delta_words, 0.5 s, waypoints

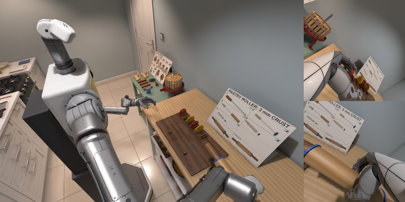R 313 745 260, -5 99 10, 94 1 34, 48, tips 13 17 134, 26 81 135, 7 81 135, -11 46 60. L -89 769 903, 68 0 -73, -73 2 -68, 59, tips 12 -13 134, 25 -88 136, 7 -89 135, -11 -89 132. Base. Camera 1752, -6 63 78, 99 10 0

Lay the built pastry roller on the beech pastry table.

R right 40 down 43 near 68 tipnear 5 cw 1 tipright 3 close 15t502536490i497484497m499483495r500500500 L right 0 tipaway 0 open 1t500500500i500500500m500500500r500500500
